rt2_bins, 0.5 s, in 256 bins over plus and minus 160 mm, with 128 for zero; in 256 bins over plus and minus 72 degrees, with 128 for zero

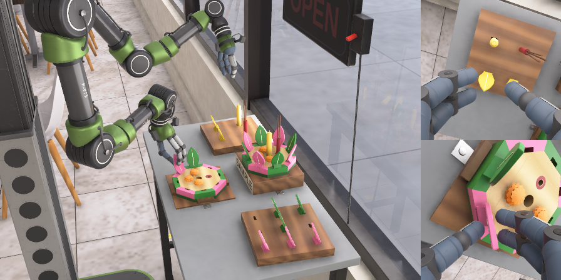R 354 22 83, 32 -30 -90, 62 -64 44, 12, tips 0 -15 145, 12 13 147, -12 14 146. L 621 294 264, 10 5 -99, 22 -98 -2, 28, tips 0 23 146, 12 -22 147, -12 -22 147. Base. Camera 159 -1406 986, 19 85 -50, 97 -24 -4

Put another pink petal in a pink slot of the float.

0 125 131 139 128 128 128 220 128 128 129 128 128 128 128 128 128 128 128 128 128 128 128 199 128 128 128 128 128 128 128 128 128 128 128 128
